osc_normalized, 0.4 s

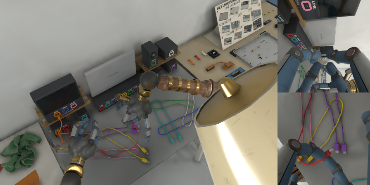R 638 -40 131, 0 39 -92, 11 -91 -39, 5, tips 0 -11 162, 117 0 177, 1 13 163, -116 0 176. L 712 142 207, 75 -66 -5, 46 45 76, 24, tips 0 22 179, 22 0 179, 0 -22 178, -22 0 178. Base. Camera 86 223 1184, 52 -30 -80, -55 -83 -5

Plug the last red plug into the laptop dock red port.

[0.095, 0.031, 0.105, 0.572, -0.056, -0.232, 1.00, 0.000, 0.000, 0.000, 0.000, 0.000, 0.000, 0.000, 0.000, 0.000, 0.000, 0.000, 0.000, -0.156, -0.417, -0.306, -0.362, 0.077, -0.073, 0.75, 0.000, 0.000, 0.000, 0.000, 0.000, 0.000, 0.000, 0.000, 0.000, 0.000, 0.000, 0.000, 0.000, 0.000, 0.000]
